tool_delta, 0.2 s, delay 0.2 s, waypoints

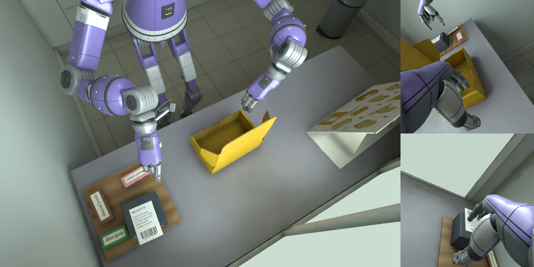R -114 758 235, 1 99 -14, 11 -14 -98, 49, tips 15 3 124, 15 91 126, 6 44 74, -10 41 66. L 221 806 512, 5 100 5, 79 -7 61, 62, tips 15 -8 124, 21 -85 125, 4 -86 125, -13 -86 122. Base. Camera 935, 2 91 42, 100 -3 0

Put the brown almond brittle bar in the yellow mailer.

R453508519499503528494t500504500i500496500m500499500r500500500 L500500500500499499499t501500500i500501500m500500500r500501500 B499500500
